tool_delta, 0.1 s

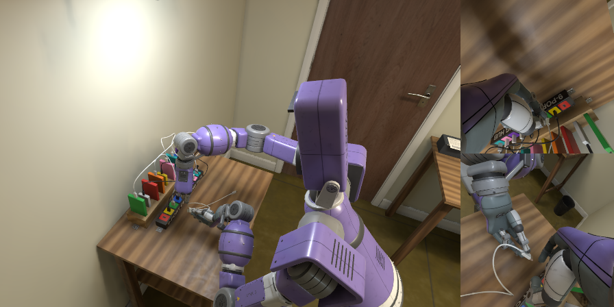R -91 869 734, 3 95 32, -8 32 -94, 16, tips 17 25 107, 17 68 108, 7 43 74, -10 40 66. L -63 928 688, -89 8 46, -11 -99 -5, 0, tips 17 -42 123, 24 -50 125, 6 -55 126, -10 -43 55. Base. Camera 1049, 5 66 75, 100 -8 0

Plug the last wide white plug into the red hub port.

R500500500500500500499t500500500i500500500m500501499r500500500 L498504499498497522500t499487495i498507497m500510495
